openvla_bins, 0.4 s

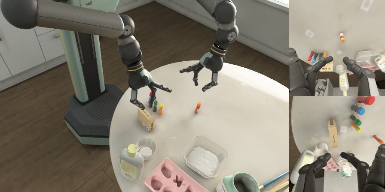R 12 29 848, 28 83 48, 80 -48 37, 24, tips 0 -25 144, 23 102 129, 0 17 146, -23 102 129. L 241 -48 918, -30 81 51, 60 57 -56, 25, tips 0 25 145, 23 -102 130, 0 -18 146, -23 -102 130. Camera 793, 5 -68 -73

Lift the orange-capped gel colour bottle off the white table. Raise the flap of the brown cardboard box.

127 137 138 128 128 128 49 128 130 127 128 128 128 128 128 127 128 128 128 137 153 137 131 81 98 53 128 127 128 128 128 128 128 128 128 128 128 128
